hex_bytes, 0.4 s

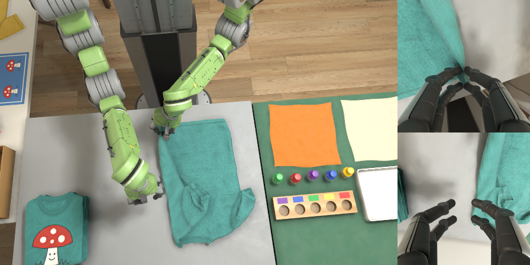R -163 1019 134, 1 100 -9, 95 1 30, 29, tips 18 -23 147, 18 22 146, -18 22 147, -18 -22 147. L -137 1101 386, -30 95 -3, -95 -30 9, 0, tips 18 7 148, 18 -9 148, -18 -8 149, -18 8 149. Base. Camera 1179, 0 95 32, 100 0 0

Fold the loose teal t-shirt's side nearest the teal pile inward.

800800800800800800C468008008008008008008008008008008008007A86F382E6C581E72FFFF800800800800800800800800800800800800800800800
